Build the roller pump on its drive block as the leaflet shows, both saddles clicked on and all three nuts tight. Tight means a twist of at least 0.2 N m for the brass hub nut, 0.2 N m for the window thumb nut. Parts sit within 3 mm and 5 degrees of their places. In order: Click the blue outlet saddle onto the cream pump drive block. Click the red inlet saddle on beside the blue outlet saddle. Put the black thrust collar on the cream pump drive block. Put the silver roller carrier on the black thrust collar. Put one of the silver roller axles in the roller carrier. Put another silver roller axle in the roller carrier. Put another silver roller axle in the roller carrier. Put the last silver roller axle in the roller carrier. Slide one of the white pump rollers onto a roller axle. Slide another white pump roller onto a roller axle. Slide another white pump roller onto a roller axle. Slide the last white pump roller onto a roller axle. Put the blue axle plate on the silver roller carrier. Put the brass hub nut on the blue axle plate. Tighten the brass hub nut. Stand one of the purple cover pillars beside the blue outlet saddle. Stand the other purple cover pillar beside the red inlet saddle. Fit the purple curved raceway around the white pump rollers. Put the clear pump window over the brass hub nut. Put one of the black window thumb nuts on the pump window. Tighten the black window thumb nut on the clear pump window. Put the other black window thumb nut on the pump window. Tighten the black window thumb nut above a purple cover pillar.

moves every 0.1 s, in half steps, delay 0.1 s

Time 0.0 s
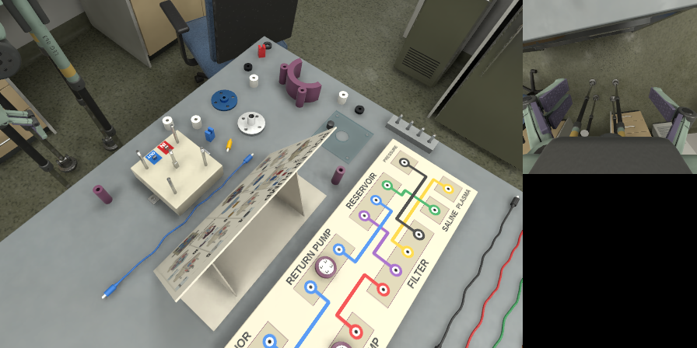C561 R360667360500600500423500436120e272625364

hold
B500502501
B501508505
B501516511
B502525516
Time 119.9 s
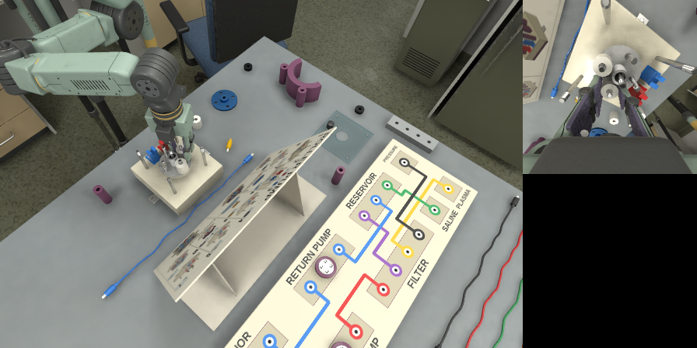C561 R457669363500600500401500516025e374632388

R500502500500502500509
R500502500500500500500
hold
hold
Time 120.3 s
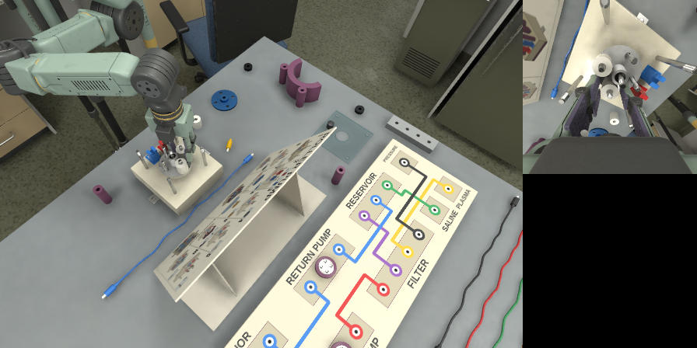C561 R457670363500600500401500517034e374632388

hold
hold
hold
R500482500
R501462502
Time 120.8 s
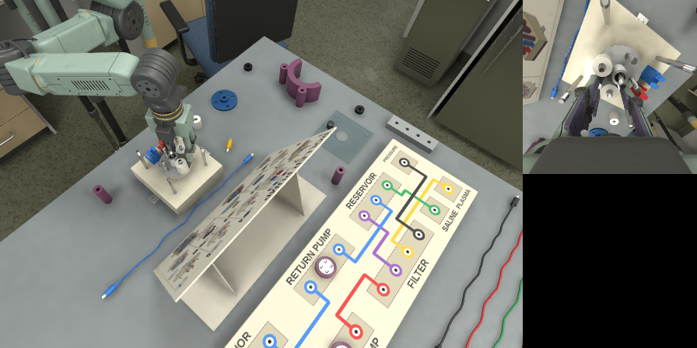C561 R457669363500600500401500517034e374632388

R501438513500504500500
R501426530500510500500
R503446559500522500500
R506476588500532500511
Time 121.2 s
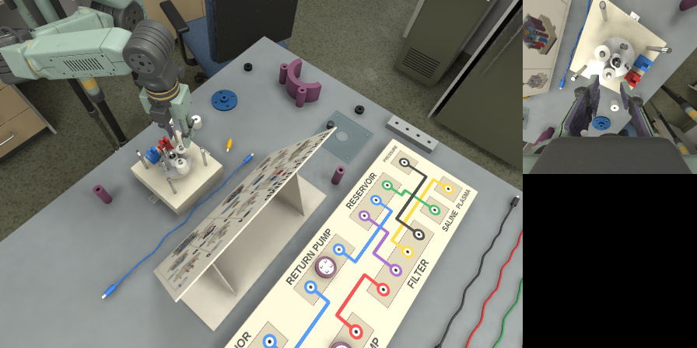C561 R457656367500600500402500522034e375626390

R509502600500536500500
R506518599500536500500
R507540595502532499500e484484513
R504560583503528501500e487496505
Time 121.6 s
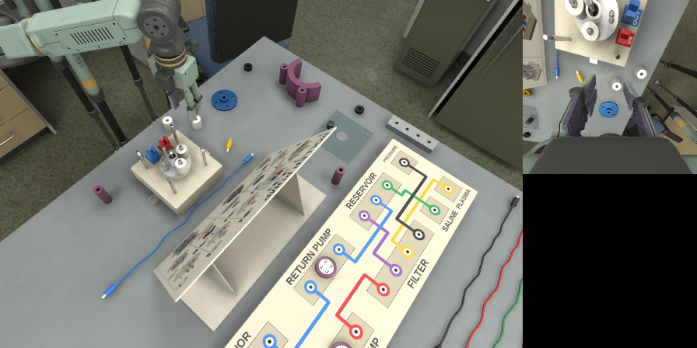C561 R459657387500600499411501546045e372620394

R503574559503520501500e496532484
R503576533502512499500e498552475
R502558516502506499500e495540483
R500536506502502499500
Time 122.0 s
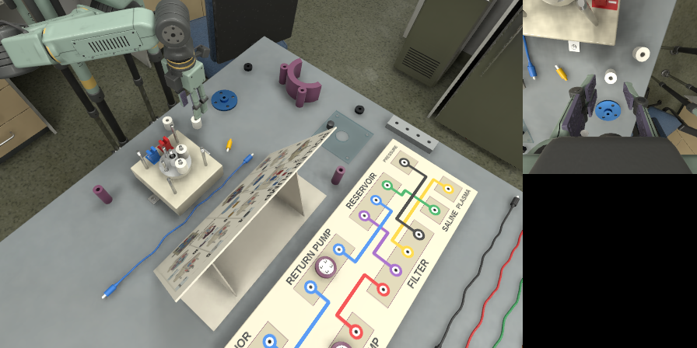C561 R460672398500600500418500557045e371624392

R501516502
R500506500
hold
hold
hold
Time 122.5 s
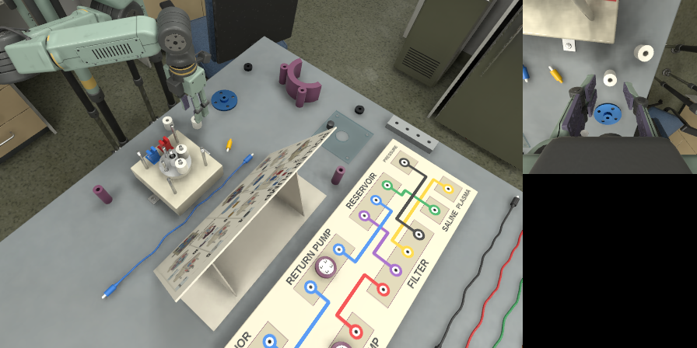C561 R460675399500600500418500557045e371627391

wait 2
R500514500
R500528500
R500542500
R500546500
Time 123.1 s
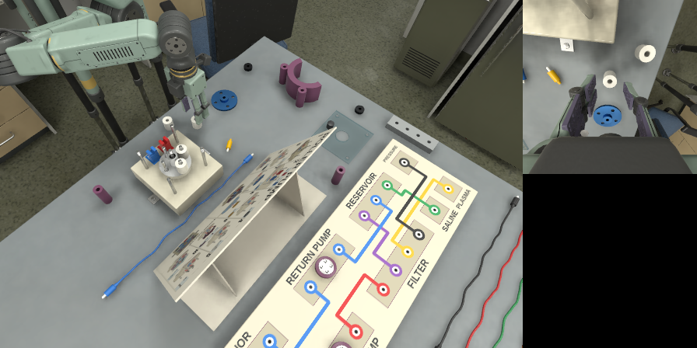C561 R460678399500600500418500557045e370628391

R500540500
R500526500
R500512500
hold
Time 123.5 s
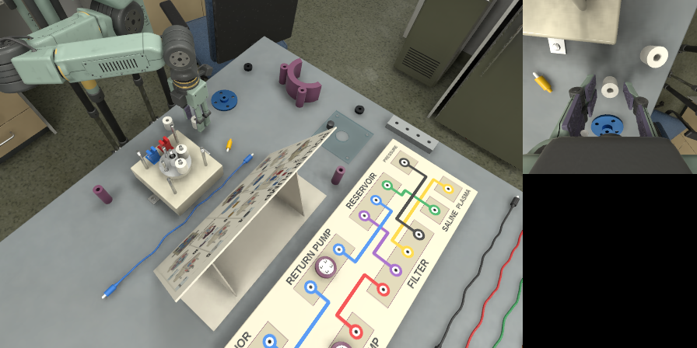C561 R460686399500600500418500557045e370632389

hold
R500500500500500500460
R500500500500500500460
R500500500500500500460
R500500500500500500460
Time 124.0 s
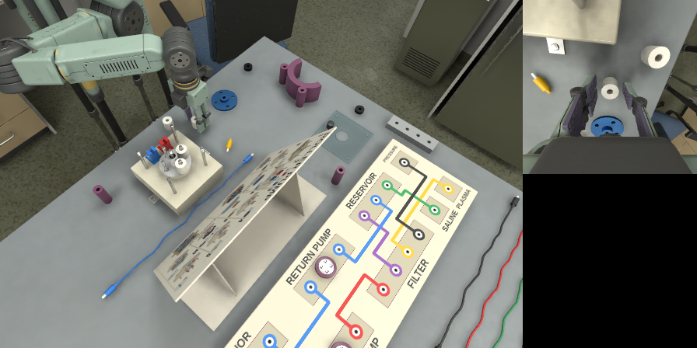C561 R460687399500600500418500557040e370632389

hold
hold
hold
hold
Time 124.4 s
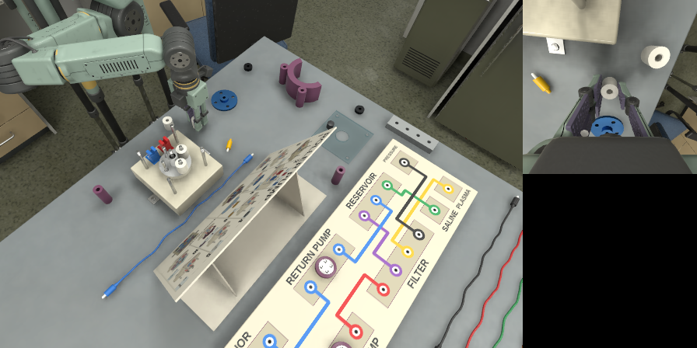C561 R460687399500600500418500557026e370632389

hold
hold
R500484500
R500464500
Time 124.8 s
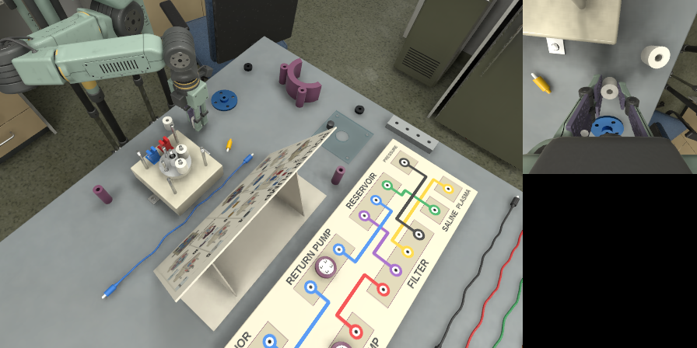C561 R460687399500600500418500557025e370632389

R498434496500502500500
R497412493500504500500
R497402482500508500500
R493404468500512500500
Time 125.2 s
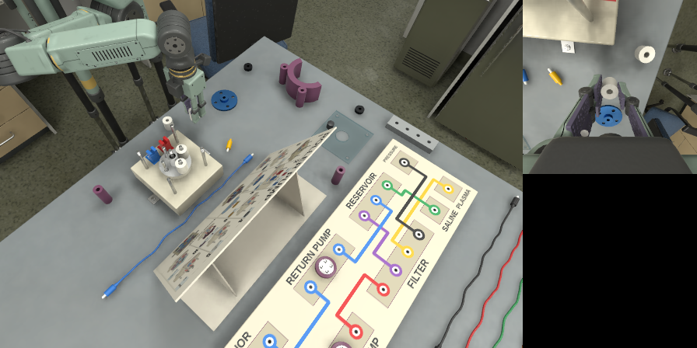C561 R459674398500600500419500558025e370627391

R488412451501518502500
R485424437501522502500
R482436425500528500500
R478448416498532501500
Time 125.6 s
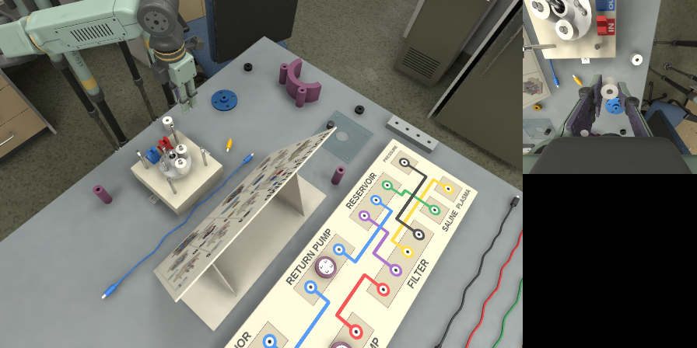C561 R457655388500600501427499568025e371619394

R476458406498534501500e507492501
R476470406498534501500
R478486405498534501500
R478500405498534501500
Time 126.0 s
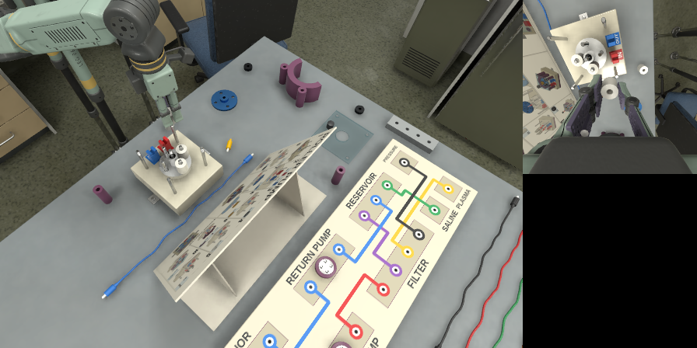C561 R452645370500600501445499583025e372617395

R481524423498528501500
R485546443498522501500
R493546468498512501500
R497532488
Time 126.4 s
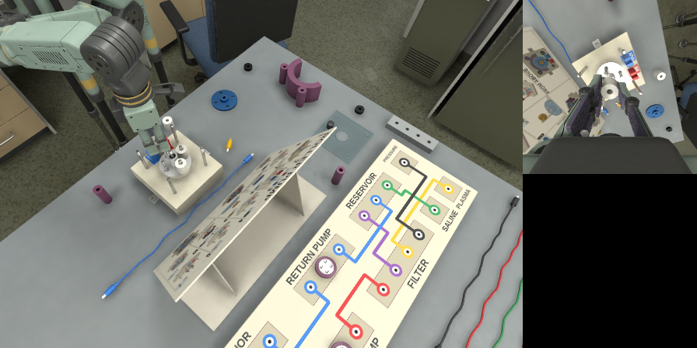C561 R448649353500600501464499593025e374619393

R499516498
hold
hold
hold
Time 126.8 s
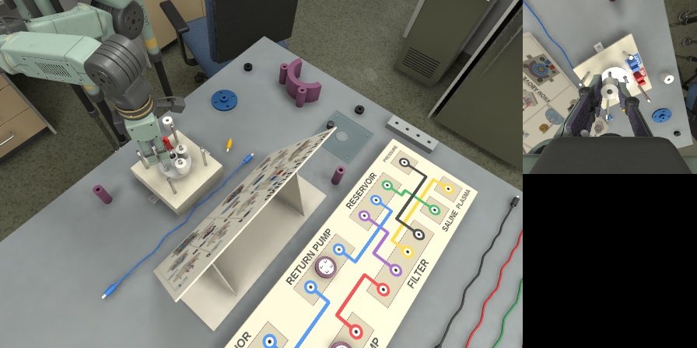C561 R448654352500600500465499594025e373621393

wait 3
R501516502500502500500
R501530502
R500532500
R500530500499500498500
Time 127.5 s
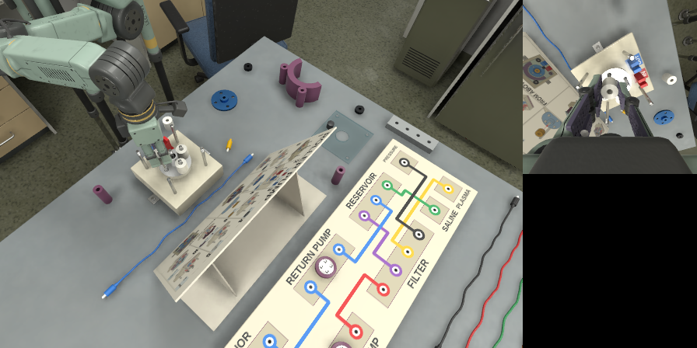C561 R448658352500600500466499594025e372622392

R500538500
R497550499
R500544500
R500530500
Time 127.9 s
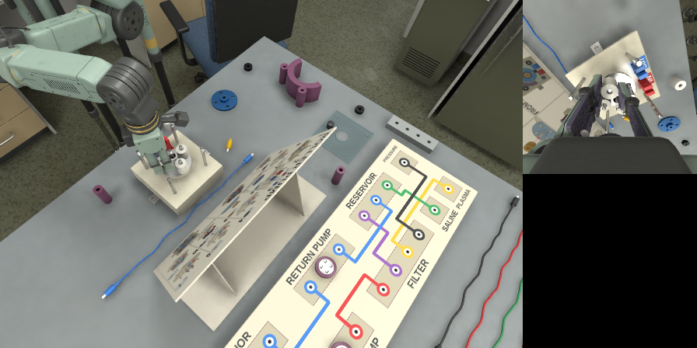C561 R448667352500600500466500594025e370626392

R500514500
hold
hold
R500502500500500500510
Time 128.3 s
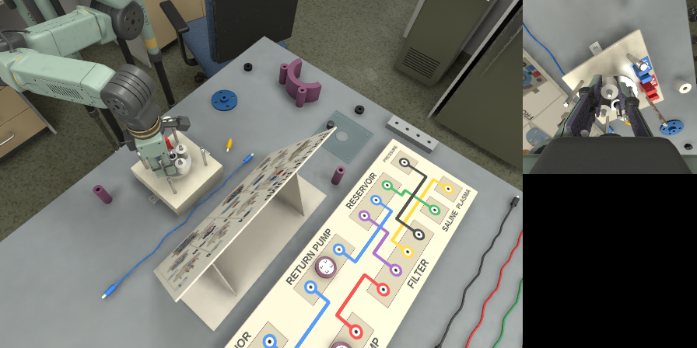C561 R448669352500600500466500594025e369628391

R500502500500500500508
hold
hold
hold
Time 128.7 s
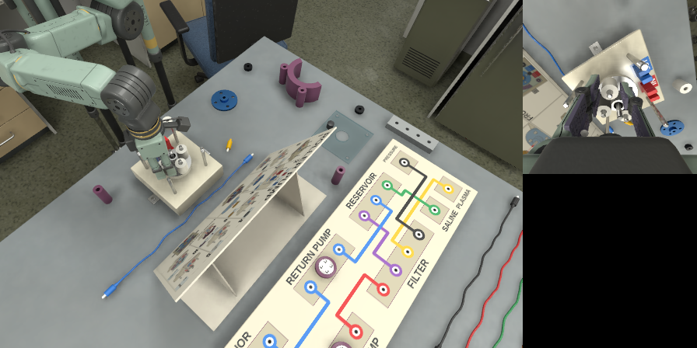C561 R448669352500600500466500594033e369628391

hold
hold
hold
R500480500
R499458503
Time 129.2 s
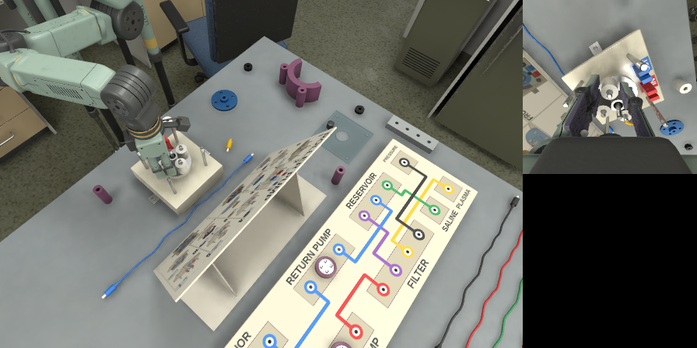C561 R448669352500600500466500594033e369628391

R498430512500504500500
R495416524500512500500
R490438550500522500500
R485474573501532502512e469488519
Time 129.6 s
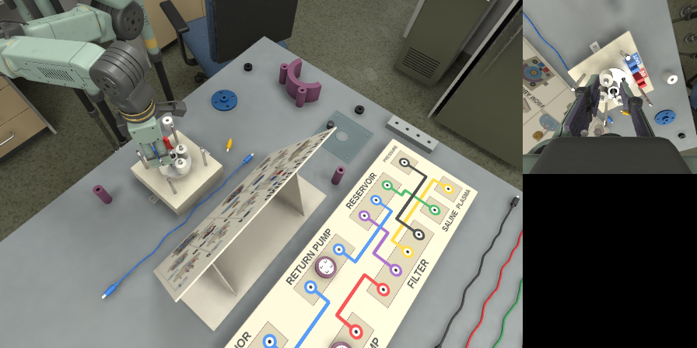C561 R447656354501600500470500595033e370622393

R481504586501538502500e457508516
R482520587500540500500e453512517
R481530590502540499500e453512517
R481534590502538499500e455508521
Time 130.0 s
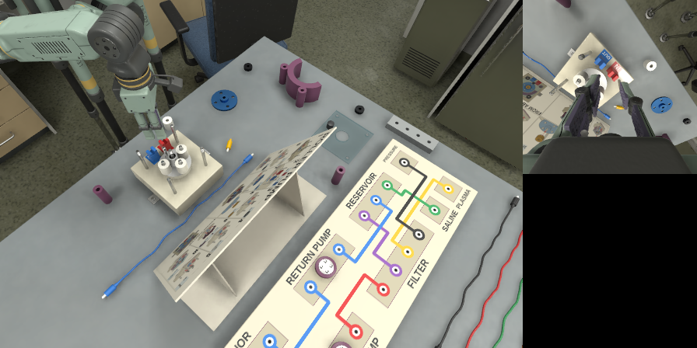C561 R444655371500600499495501600033e362621398

R482542587503538501500e460504523
R482552587503538501500e463518515
R485560573502532499500e470536501
R488566555502524499500
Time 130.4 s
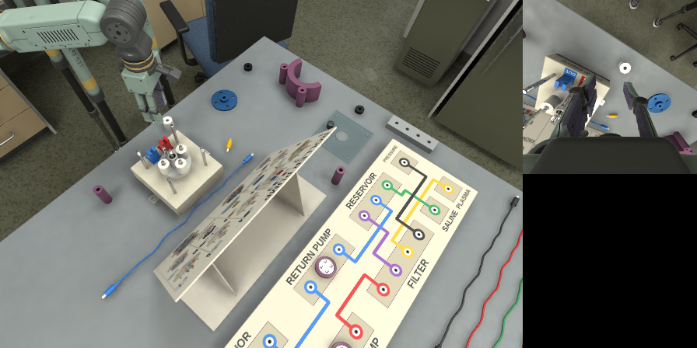C561 R440662388500600499520501598045e353623402

R494556533502514499500
R497538514502506499500
R499518503
hold
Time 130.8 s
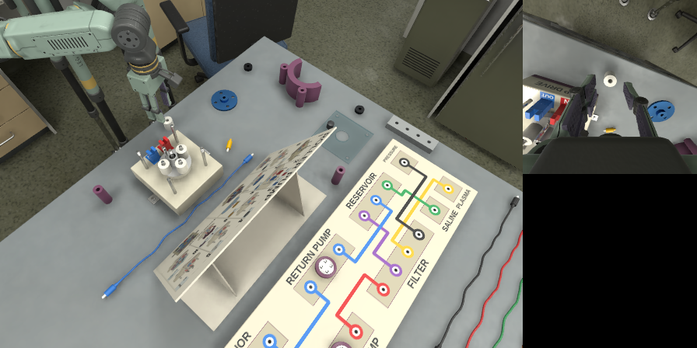C561 R439674398500600499534501594045e349628402

hold
hold
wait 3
R500510500
R500520500
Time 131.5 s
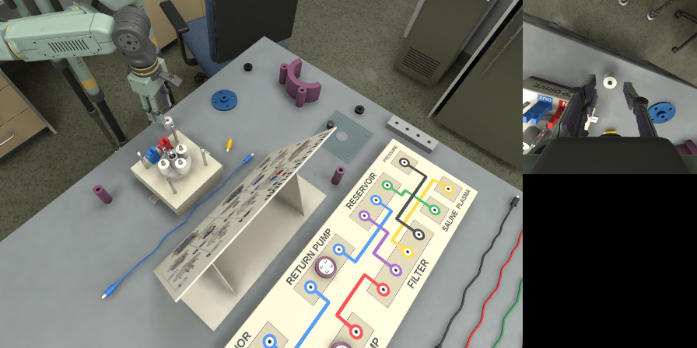C561 R438675398500600500534500594045e349628402

R500532500
R502538499501500502500
R500534500
R500522500
